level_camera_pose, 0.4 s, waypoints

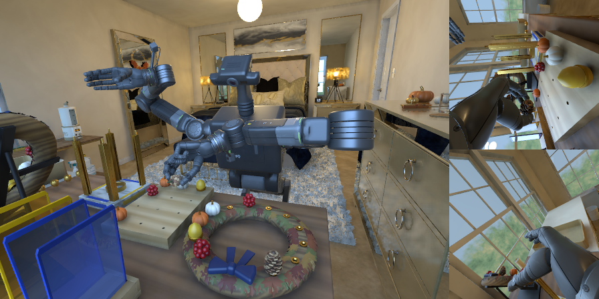R -387 -40 749, -33 18 -93, -94 -15 30, 96, tips 15 -12 123, 21 106 124, 4 106 125, -13 107 122, -28 104 102. L -147 245 583, -42 57 -71, 90 17 -40, 27, tips 15 -23 124, 23 -64 125, 6 -66 126, -10 -43 56, -22 -42 51. Base. Camera 357, -1 27 96, 100 4 0
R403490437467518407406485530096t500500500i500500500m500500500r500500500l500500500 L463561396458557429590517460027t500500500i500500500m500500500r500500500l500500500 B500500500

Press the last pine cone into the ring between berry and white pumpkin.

L473558394463577448592537489013t501487497i500505499m500506498r500501500l501500501
